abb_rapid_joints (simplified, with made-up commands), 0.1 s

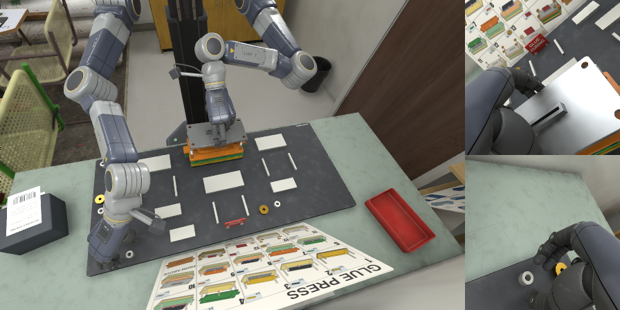R joints 15 75 -66 33 28 -74 70, 727 -292 53, 0 0 -100, 64 -77 0, 31, tips 15 24 124, 23 70 125, 6 70 126, -10 41 66, -21 39 60. L joints 15 68 -78 109 31 -104 76, 456 5 121, 4 3 -100, -100 1 -4, 86, tips 15 5 124, 24 -96 125, 6 -97 125, -10 -43 56, -22 -42 51. Torso joints 544. Base. Camera 870 -79 654, -51 18 -84, 25 97 5
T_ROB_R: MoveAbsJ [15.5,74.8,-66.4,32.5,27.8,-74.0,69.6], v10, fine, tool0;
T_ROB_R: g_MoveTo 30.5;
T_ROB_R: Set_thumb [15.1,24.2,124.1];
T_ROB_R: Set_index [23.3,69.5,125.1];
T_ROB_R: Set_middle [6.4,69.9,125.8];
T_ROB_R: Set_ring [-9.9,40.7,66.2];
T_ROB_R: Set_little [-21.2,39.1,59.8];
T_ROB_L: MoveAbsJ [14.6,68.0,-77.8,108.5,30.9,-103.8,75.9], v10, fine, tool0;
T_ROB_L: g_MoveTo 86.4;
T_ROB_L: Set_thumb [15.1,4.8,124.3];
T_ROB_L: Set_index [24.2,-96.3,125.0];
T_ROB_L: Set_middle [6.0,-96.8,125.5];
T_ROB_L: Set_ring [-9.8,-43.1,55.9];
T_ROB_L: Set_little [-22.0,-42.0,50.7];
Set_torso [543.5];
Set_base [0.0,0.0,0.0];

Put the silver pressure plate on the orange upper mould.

T_ROB_R: MoveAbsJ [15.6,74.7,-66.4,32.7,27.8,-74.1,69.7], v10, fine, tool0;
T_ROB_R: Set_thumb [15.2,24.3,124.0];
T_ROB_R: Set_index [23.3,69.4,125.1];
T_ROB_R: Set_middle [6.3,69.8,125.8];
T_ROB_R: Set_little [-20.6,38.9,59.5];
T_ROB_L: MoveAbsJ [11.6,69.1,-77.7,105.3,31.1,-104.9,75.3], v150, fine, tool0;
T_ROB_L: g_MoveTo 71.5;
T_ROB_L: Set_thumb [16.0,-24.2,125.4];
T_ROB_L: Set_index [23.6,-80.4,126.0];
T_ROB_L: Set_middle [6.2,-82.2,124.4];
T_ROB_L: Set_ring [-10.0,-42.5,55.8];
T_ROB_L: Set_little [-21.4,-41.2,51.3];
